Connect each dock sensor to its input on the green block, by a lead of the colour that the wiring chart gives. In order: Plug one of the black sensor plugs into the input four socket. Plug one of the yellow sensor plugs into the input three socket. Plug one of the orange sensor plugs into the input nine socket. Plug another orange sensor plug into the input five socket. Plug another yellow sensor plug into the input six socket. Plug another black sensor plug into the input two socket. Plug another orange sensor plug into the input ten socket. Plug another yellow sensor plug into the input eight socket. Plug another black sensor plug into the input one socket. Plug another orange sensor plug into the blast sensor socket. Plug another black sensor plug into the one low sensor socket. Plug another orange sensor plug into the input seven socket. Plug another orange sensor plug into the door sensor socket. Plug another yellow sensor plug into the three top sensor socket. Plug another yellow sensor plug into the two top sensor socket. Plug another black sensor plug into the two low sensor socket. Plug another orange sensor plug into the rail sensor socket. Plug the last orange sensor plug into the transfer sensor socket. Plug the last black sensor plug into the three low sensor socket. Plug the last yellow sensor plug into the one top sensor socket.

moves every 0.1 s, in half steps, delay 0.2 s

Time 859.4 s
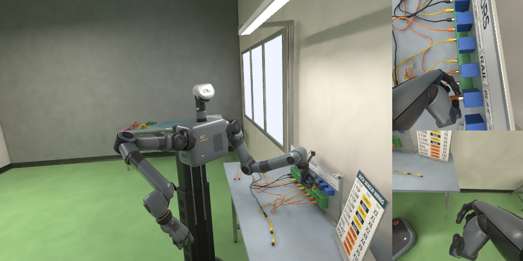C512 R469664472490591541581532450012t518526607i526566609m506544575r487540567e411569527 L659670572551561439522422441000t514462607i525442612m506455563r486457556e576654635

R503500500 L500498500t503510501i501492498m500500507r500502508
L488492506t503511502i501491499m500499506r500502508
L474488511501502498500t501507501i501493500m500499504r500501507
L460474510501504498500t500502500i500498500m500500503r500500505
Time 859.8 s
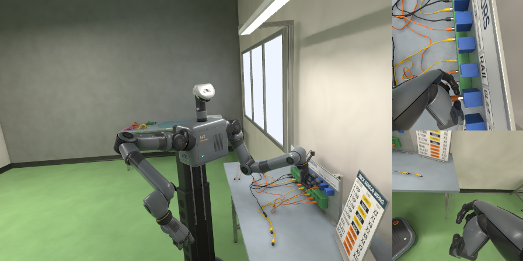C512 R469664471490591541581532450012t518526607i526566609m506544575r487540567e411569527 L659670572551560438521422441007t517470607i525437609m506456571r487459564e575655635

L450462503503510500500i500501500r500499500
L440468503510522503500r500500498
L433482502517536500500
R500500500 L424500508523548500500e492504547
